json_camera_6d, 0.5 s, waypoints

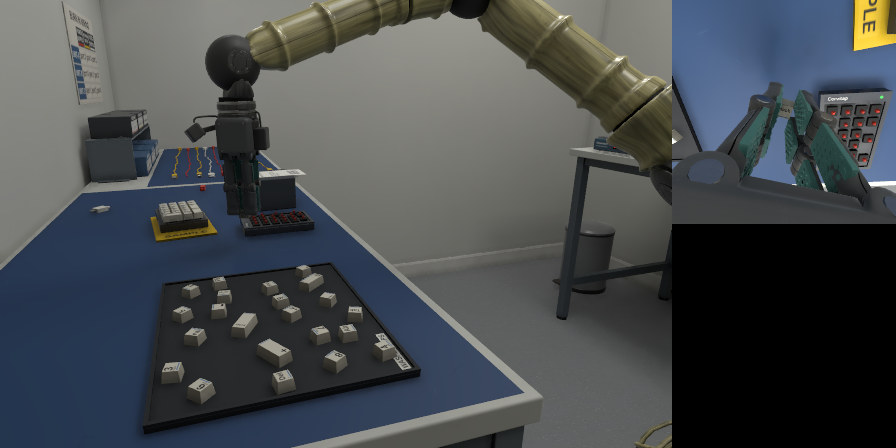R -161 -36 799, 2 96 28, 5 -28 96, 15. Camera 1129, -1 -96 -28
{"arm": {"position": [-0.161, -0.036, 0.799], "rotation": [-0.999, 0.003, 0.055, 0.052, -0.280, 0.959], "gripper": 0.015}}

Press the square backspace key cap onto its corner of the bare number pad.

{"arm": {"position": [-0.171, -0.062, 0.906], "rotation": [-0.970, 0.086, -0.228, -0.243, -0.268, 0.932], "gripper": 0.000}}
